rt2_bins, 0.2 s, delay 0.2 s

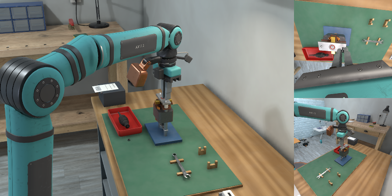R 556 401 202, 0 0 -100, 34 -94 0, 9. Camera 218 -686 728, 21 88 -43, 97 -24 -1

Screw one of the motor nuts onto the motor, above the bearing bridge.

0 128 128 125 128 128 128 255
